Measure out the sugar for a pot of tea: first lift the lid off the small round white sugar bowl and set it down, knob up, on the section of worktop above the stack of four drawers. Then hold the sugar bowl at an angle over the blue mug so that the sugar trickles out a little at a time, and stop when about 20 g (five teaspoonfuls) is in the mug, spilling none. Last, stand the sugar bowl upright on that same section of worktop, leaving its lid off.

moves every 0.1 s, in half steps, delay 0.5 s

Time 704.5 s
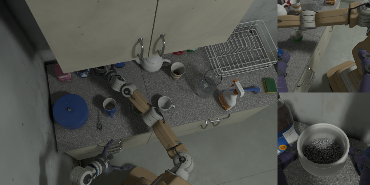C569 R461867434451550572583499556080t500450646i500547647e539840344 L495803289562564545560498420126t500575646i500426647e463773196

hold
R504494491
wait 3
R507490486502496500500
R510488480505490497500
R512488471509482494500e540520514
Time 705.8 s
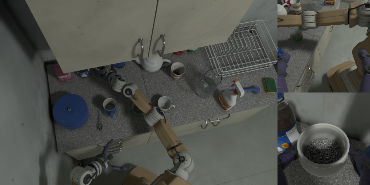C569 R462866431449548571580497560080t500450646i500547647e545844346 L495803290562564545560497420126t500575646i500426647e463773196

R515476456518468488500
R514472458518466488500
R514470460518466488500
R514470460518466488500
R515472462516466490500
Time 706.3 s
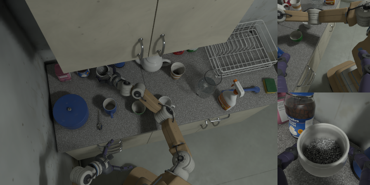C569 R465862420436544563561479577080t500450646i500547647e560848350 L496803289562564545560497420126t500575646i500426647e463773196

R515470462516466490500
R515470462518468488500
R513468463518466488500
R512470461518466488500
R514470460518468488500e509472506
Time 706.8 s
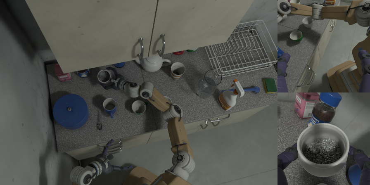C569 R468856410424543549533461586080t500450646i500547647e569846352 L496803290562564545560497420126t500575646i500426647e463773196

R515470462518468488500e508468507
R515468462518466488500
R513470463518468488500
R512472461520470490500
R511476463527474492500
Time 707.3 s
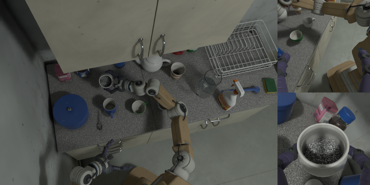C569 R471850400416545532502445583080t500450646i500547647e574840354 L495803290562564545560497420126t500575646i500426647e463773196

R509482465531480493500
R506492472536488497500
R503496477537496502500
R504498479538500504500
R504500479538500504500
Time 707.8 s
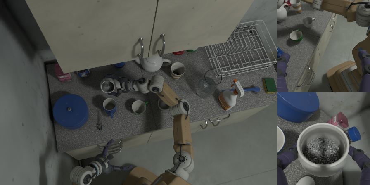C569 R475843390414549516474432569080t500450646i500547647e576833355 L495803290562564545560497420126t500575646i500426647e463773196

R502502479540500504500
R502500481538500504500
R503500483536498505500
R503502485533498503500
R503504485531500504500
